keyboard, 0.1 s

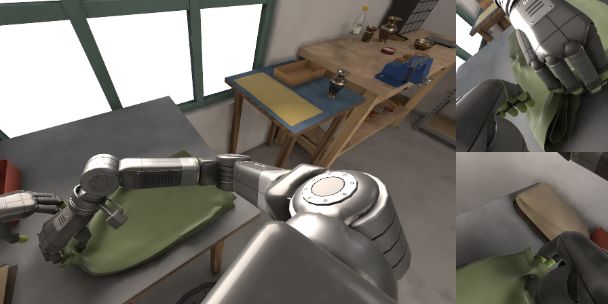R -331 523 130, -13 98 -12, -69 -17 -70, 0, tips 18 47 120, 18 63 126, 4 59 126, -13 53 122, -27 55 109. L -431 506 183, 4 100 4, -71 5 -70, 72, tips 15 -3 125, 21 -90 126, 4 -90 125, -13 -91 122, -27 -92 108. Base. Head -48 45. Camera 557, 4 74 67, 100 -6 0

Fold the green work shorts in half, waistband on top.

R> f1 L> f5
